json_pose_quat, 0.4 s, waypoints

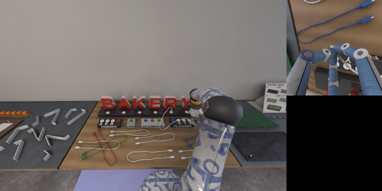R 491 -261 131, -11 -26 -96, 47 84 -28, 2, tips 0 -5 143, 11 2 145, -11 3 145. Base. Camera 28 149 716, 82 -2 -58, -2 -100 0
{"arm": {"position": [0.491, -0.261, 0.131], "rotation": [0.023, -0.248, -0.958, 0.142], "gripper": 0.002, "thumb": [0.000, -0.005, 0.143], "index": [0.011, 0.002, 0.145], "middle": [-0.011, 0.003, 0.145]}, "base": [0.000, 0.000, 0.000]}

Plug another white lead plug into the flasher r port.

{"arm": {"position": [0.530, -0.278, 0.157], "rotation": [-0.068, -0.390, -0.912, -0.109], "gripper": 0.000, "thumb": [0.000, 0.002, 0.138], "index": [-0.009, -0.005, 0.132], "middle": [0.010, -0.005, 0.133]}}
